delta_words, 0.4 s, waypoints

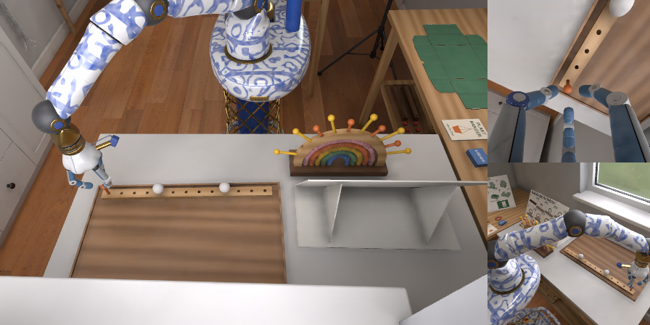R -441 740 494, 0 100 0, 0 0 -100, 38, tips 0 -27 147, 23 13 146, -23 13 146. Base. Camera 836, -4 81 59, 100 4 0

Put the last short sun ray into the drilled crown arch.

R down 11 tipaway 0 open 1t500501500i499500500m501499500 B500500500
